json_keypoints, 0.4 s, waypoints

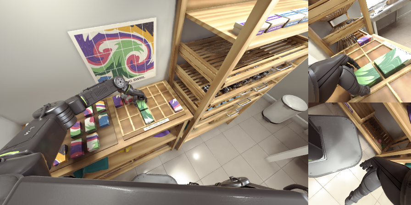R 82 -216 512, -49 -34 -80, 66 46 -60, 81, tips 13 -10 103, 18 89 104, 3 90 105, -11 90 102, -24 88 86. L 550 105 903, -25 -13 -96, -47 88 0, 35, tips 12 -6 104, 13 -71 106, 5 -37 54, -9 -36 48, -18 -35 43. Base. Camera 127 3 1489, 60 3 -80, 5 -100 0
{"right": {"points": [141.4, -174.8, 608.2, 49.3, -239.0, 542.5, 115.2, -193.0, 482.1], "thumb": [12.6, -10.4, 103.3], "index": [17.7, 89.1, 104.2], "middle": [3.3, 89.7, 105.3], "ring": [-10.5, 90.0, 102.2], "little": [-23.7, 87.9, 85.7]}, "left": {"points": [579.5, 121.0, 1018.7, 536.9, 129.5, 903.5, 562.9, 81.0, 903.5], "thumb": [11.9, -6.3, 104.5], "index": [12.6, -70.9, 105.5], "middle": [5.2, -37.1, 53.9], "ring": [-8.7, -35.8, 47.8], "little": [-18.5, -35.0, 42.9]}, "base": [0.0, 0.0, 0.000]}

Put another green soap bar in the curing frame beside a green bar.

{"right": {"points": [141.4, -174.8, 608.2, 49.3, -239.1, 542.5, 115.3, -193.1, 482.1], "thumb": [12.5, -10.3, 103.3], "index": [17.8, 89.0, 104.3], "ring": [-10.6, 89.9, 102.2], "little": [-23.7, 87.8, 85.8]}, "left": {"points": [535.4, 205.5, 1057.2, 493.0, 213.5, 942.0, 518.6, 165.9, 941.9], "thumb": [12.0, -7.4, 104.5], "index": [12.6, -70.7, 105.5], "middle": [5.2, -36.5, 60.9], "ring": [-8.7, -33.2, 52.3], "little": [-17.5, -32.6, 48.3]}, "base": [0.1, -0.1, 0.000]}
